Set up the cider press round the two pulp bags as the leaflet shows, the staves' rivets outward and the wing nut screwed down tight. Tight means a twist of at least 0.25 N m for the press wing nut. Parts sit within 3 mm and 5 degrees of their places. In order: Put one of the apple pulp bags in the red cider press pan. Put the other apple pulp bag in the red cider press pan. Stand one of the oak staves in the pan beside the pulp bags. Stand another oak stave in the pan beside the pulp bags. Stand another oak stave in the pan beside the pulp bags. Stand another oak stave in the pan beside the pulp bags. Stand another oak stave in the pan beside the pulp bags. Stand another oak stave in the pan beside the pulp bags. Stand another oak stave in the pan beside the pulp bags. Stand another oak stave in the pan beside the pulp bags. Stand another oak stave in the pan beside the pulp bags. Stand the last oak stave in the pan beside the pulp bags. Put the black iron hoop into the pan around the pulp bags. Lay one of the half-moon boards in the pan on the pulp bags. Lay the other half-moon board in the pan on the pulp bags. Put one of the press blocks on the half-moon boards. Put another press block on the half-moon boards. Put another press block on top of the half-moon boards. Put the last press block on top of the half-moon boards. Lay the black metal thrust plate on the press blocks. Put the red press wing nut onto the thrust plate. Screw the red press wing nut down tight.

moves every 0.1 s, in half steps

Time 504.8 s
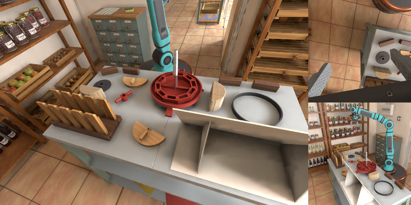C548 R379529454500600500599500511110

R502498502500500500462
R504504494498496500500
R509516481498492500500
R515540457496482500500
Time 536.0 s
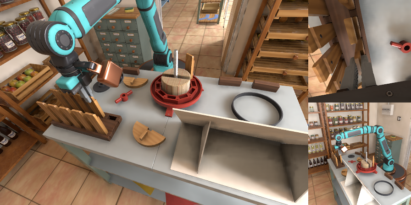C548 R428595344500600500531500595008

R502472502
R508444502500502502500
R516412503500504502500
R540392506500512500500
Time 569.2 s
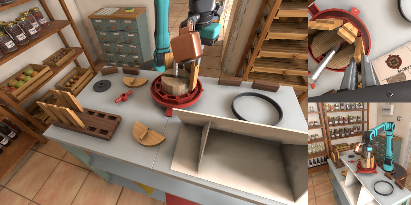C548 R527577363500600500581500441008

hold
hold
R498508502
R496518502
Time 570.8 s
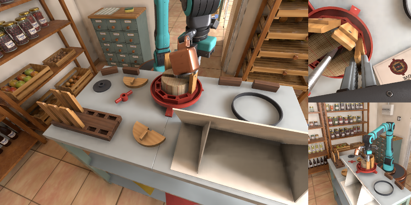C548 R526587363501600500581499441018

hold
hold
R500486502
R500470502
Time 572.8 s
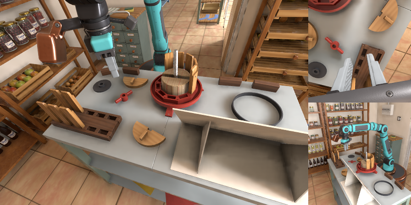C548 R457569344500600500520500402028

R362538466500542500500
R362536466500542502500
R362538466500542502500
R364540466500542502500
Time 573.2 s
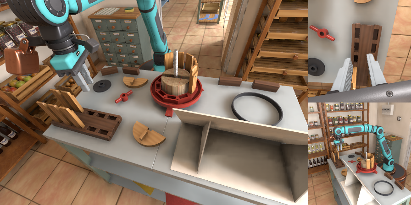C548 R437575339501600500498500400028

R368542468500540502500
R372544470500540502500
R392544474500534502500
R421540481500526500500
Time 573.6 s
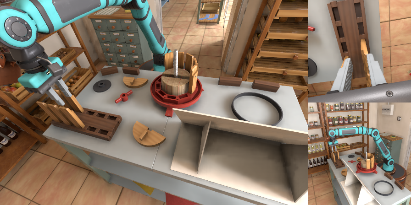C548 R413584333500600500473500404028

R453526489
R480512497
R494502500500502502500
hold
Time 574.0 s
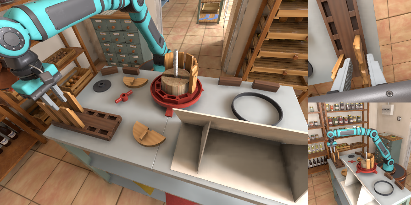C548 R409587332500600500469500405028

R502498502
hold
hold
hold
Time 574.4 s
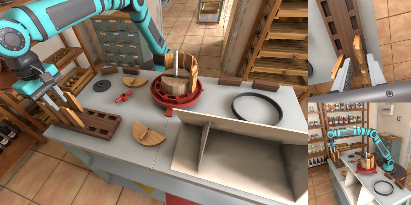C548 R409587332500600500469500405028

R506496502
hold
hold
hold
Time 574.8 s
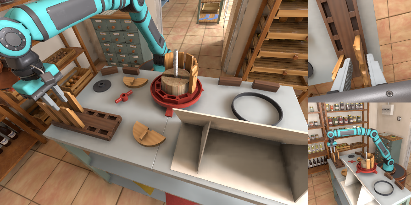C548 R409587332500600500469500405028

hold
R502506504498500500500
R502518504
R502530504
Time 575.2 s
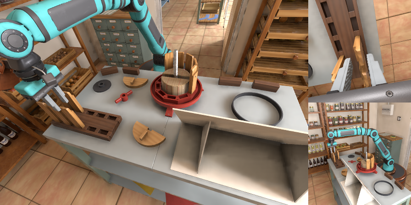C548 R409589332500600499469500405028

R502536502
R502532502
R502526502
hold
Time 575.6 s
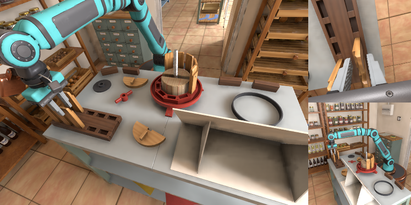C548 R409595332500600500469500405028

R502504502500500500472
hold
hold
hold
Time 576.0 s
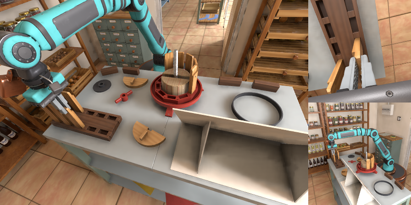C548 R409595332500600500469500405008

R500494502
R500480502
R502462504
R510444507500496500500
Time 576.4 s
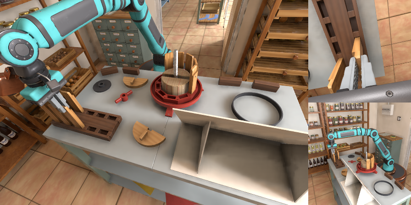C548 R409592332500600500469500405008

R523436515500490500500
R552442533500478500500
R581452551500468500500
R606460568498458500500
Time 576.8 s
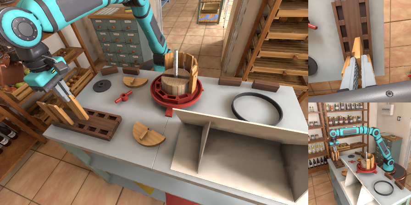C548 R418583337500600500482500402008

R619468575498452500500
R623472577500450500500
R625476579500448500500
R625478579500448500500
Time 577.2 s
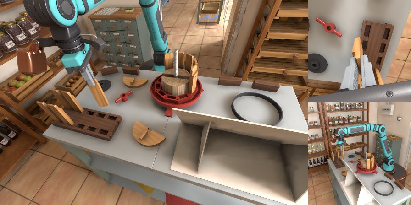C548 R438579350500600499511499401008

R625480579500448500500
R625480581500450500500
R625482579500450500500
R625484579500450498500
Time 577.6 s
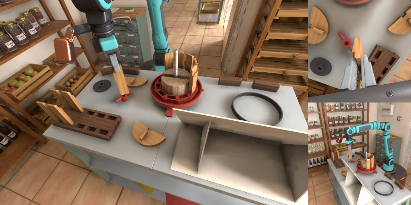C548 R459577363499600499540500408008

R625486579500450498500
R625488579500448498500
R625490579500448500500
R623494577500450500500
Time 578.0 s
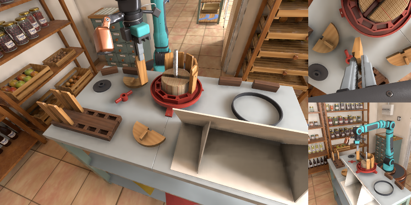C548 R477575374500600499563500422008

R617498573502454500500
R592506559502464498500
R564512540502474498500
R533512522500486498500
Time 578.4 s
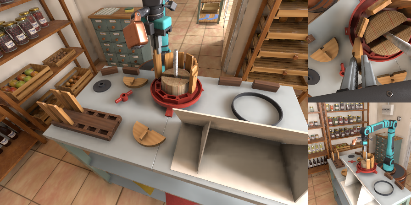C548 R495577385500600500580500440008

hold
hold
hold
hold
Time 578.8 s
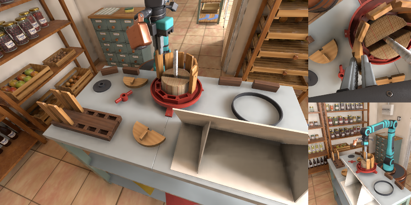C548 R496577386500600500581500441008

hold
hold
R498498500
hold
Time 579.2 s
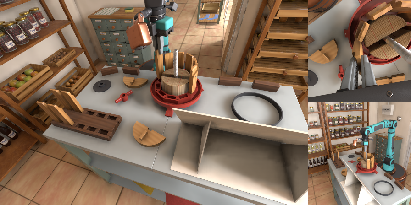C548 R495577386500600500581500441008

hold
hold
hold
R502508502
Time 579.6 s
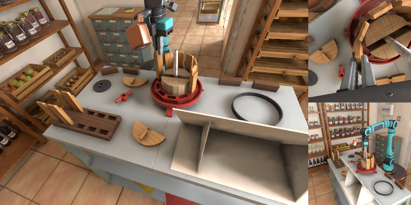C548 R495577386500600500581500441008

R504518500
R504526500
R504528500
R502528502
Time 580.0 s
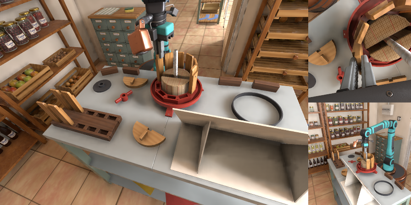C548 R496582385500600500581500441008

R500530502
R500528502500500500500
R500524502
hold
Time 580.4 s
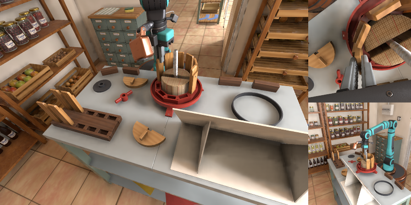C548 R496587385500600500581500441008

hold
hold
R500502502500500500520
hold
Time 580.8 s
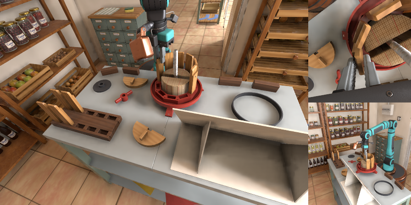C548 R496587385500600500581500441026

hold
R500498502
R500494502
R500480502
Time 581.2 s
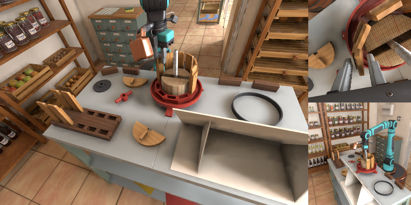C548 R496587385500600500581500441028

R498458502
R492428498500496500500
R482406495500488500500
R453404485500472500500
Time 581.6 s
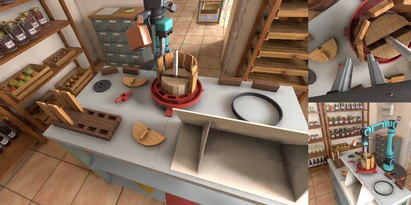C548 R494576385500600500583500444028

R422416477500456500500
R396442466500442500500
R381466461500434500500
R377486459500430500500
